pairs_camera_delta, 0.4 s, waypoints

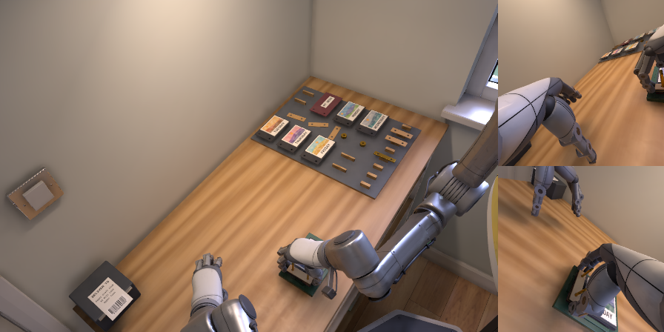R 129 274 975, 7 65 76, -81 -41 42, 67, tips 12 9 134, 26 92 135, 7 92 135, -10 45 65. L -67 292 939, 14 36 92, 27 88 -39, 104, tips 9 10 133, 25 -112 135, 6 -113 135, -11 -113 131. Base. Camera 956, -9 -66 -75

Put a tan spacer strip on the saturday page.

R: position x=+0 y=-1 z=-1 rotation rx=+0.1 ry=+0.7 rz=+0.3 grip=+1 thumb thumb_x=+0 thumb_y=-1 thumb_z=+0 index index_x=+0 index_y=+1 index_z=+0 middle middle_x=+0 middle_y=+1 middle_z=+0 ring ring_x=+0 ring_y=+0 ring_z=+0 | L: position x=+0 y=+0 z=+0 rotation rx=-0.1 ry=+0.0 rz=+0.0 | base forward=+0 left=+0 turn_left=+0.0
